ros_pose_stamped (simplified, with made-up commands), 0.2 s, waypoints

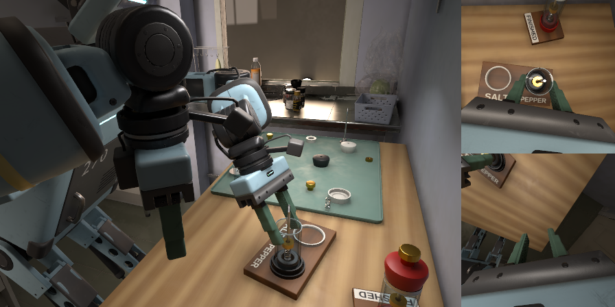R 438 -351 1041, 0 0 -100, 49 -87 0, 39. L 561 -166 918, 44 -25 -87, -50 -87 0, 46. Base. Camera 579 -619 1272, -22 89 -41, 98 21 -5
right_pose: {position: {x: 0.4384, y: -0.3510, z: 1.0414}, orientation: {x: 0.967, y: 0.254, z: -0.001, w: 0.001}}
right_gripper: {position: 0.0390}
left_pose: {position: {x: 0.5610, y: -0.1658, z: 0.9179}, orientation: {x: 0.933, y: -0.249, z: 0.251, w: 0.066}}
left_gripper: {position: 0.0460}
base: {forward: 0.0000, left: 0.0000, turn_left: 0.000}

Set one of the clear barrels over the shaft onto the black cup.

right_pose: {position: {x: 0.4383, y: -0.3510, z: 1.0414}, orientation: {x: 0.967, y: 0.254, z: -0.001, w: 0.001}}
left_pose: {position: {x: 0.5611, y: -0.1657, z: 0.9180}, orientation: {x: 0.934, y: -0.249, z: 0.248, w: 0.067}}
left_gripper: {position: 0.0645}
base: {forward: 0.0000, left: 0.0001, turn_left: 0.000}
